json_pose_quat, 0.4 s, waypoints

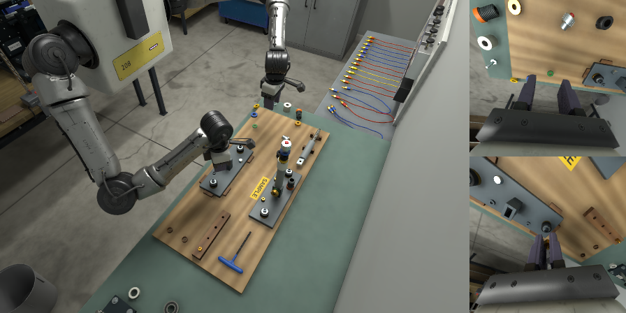R 417 -82 142, -1 -1 -100, 73 -68 0, 10. L 432 270 161, 0 0 -100, -1 -100 0, 40. Base. Camera 754 -534 865, -33 54 -77, 86 51 -1
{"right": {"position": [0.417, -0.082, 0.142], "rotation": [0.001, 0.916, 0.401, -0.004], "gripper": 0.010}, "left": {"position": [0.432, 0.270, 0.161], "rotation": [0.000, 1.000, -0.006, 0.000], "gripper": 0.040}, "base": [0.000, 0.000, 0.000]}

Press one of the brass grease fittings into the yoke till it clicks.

{"right": {"position": [0.382, 0.007, 0.132], "rotation": [0.000, 0.966, 0.259, -0.005], "gripper": 0.000}, "left": {"position": [0.433, 0.270, 0.161]}}
